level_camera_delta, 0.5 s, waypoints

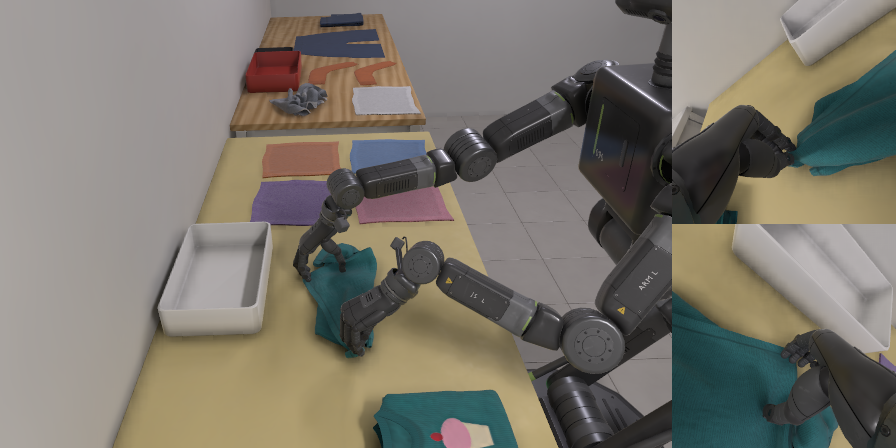R -50 797 1059, 24 97 1, -97 24 -2, 69, tips 15 4 124, 21 88 126, 4 89 125, -13 90 122, -27 92 108. L 22 780 807, -7 100 -1, 98 7 16, 0, tips 14 -42 125, 23 -54 127, 3 -48 125, -13 -47 122, -27 -49 109. Base. Camera 823, -1 53 85, 100 3 0

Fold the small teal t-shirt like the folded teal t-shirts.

R489502503501500502502t500500500i500502500m500501500r500500500l500500500 L500500500500500500500t506462479i495526488m502509495r500500500l500499500 B500500500
